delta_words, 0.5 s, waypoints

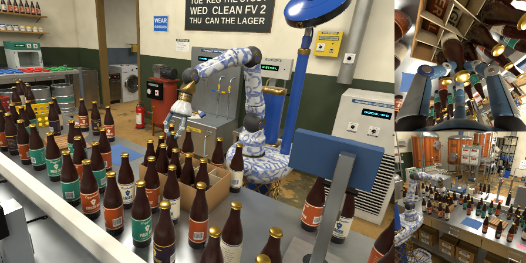R -74 380 982, -22 95 -23, -53 -32 -78, 21, tips 0 -17 146, 14 8 146, -20 11 146. Base. Camera 632, 2 34 94, 100 -5 0

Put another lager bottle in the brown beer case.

R right 1 down 36 away 1 tipaway 0 close 15t498525486i467484473m539481470 B500500500
